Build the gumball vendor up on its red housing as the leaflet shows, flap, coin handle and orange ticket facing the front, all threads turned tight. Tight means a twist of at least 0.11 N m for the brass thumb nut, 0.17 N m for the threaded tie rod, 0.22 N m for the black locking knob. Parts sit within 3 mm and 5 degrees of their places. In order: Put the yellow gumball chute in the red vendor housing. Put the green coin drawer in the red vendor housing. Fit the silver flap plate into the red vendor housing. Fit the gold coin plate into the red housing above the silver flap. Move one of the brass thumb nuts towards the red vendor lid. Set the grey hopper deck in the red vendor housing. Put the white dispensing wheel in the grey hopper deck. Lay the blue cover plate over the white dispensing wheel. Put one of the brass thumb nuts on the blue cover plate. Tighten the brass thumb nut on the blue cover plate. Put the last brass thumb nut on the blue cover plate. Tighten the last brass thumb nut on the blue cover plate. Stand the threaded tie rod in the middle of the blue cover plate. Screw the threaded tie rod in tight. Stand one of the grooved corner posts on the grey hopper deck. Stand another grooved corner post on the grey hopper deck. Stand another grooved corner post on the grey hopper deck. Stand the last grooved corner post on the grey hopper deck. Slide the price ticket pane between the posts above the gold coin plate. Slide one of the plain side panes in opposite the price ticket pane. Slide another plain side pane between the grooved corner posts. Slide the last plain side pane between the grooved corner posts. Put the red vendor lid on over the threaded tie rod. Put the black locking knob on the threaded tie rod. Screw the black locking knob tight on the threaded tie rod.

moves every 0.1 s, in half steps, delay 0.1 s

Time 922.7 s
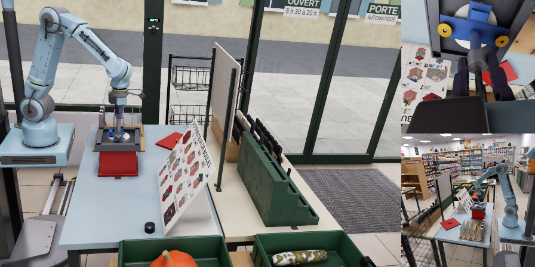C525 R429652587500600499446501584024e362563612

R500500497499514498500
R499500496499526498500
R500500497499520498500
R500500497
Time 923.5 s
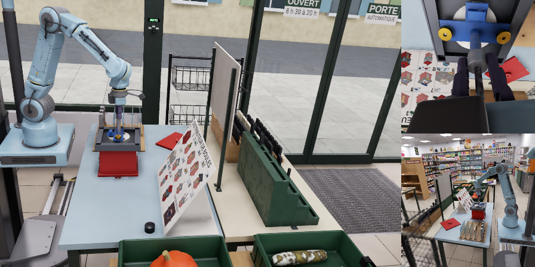C525 R429652587501600499457501590024e361562612

R505500493500480500500e501502489
R505500503500456500500
R507500508499428498500
R509500511499406498500
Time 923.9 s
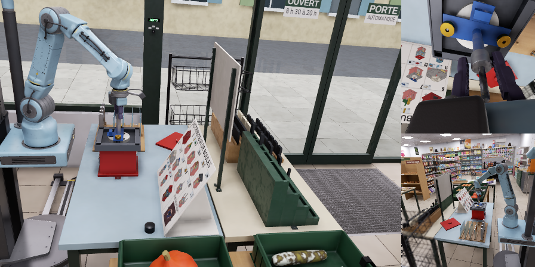C525 R430652587501600499431502572031e362563611

R508500512498398501500
R505500512498398501500
R502502511500418500500
R499500508500442500500
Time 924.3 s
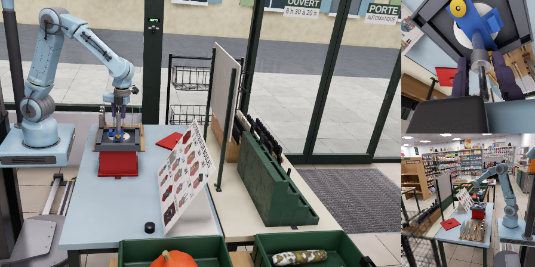C525 R432652589502600499400502509031e362563610

R498500504500468500500
R496500501500490500469
hold
hold
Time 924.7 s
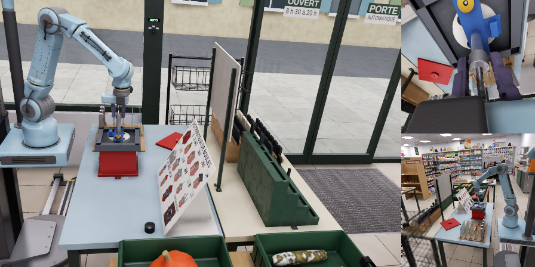C525 R431652590502600499400501495025e361563610

hold
hold
hold
R502500499500522500500
R502500496500544500500
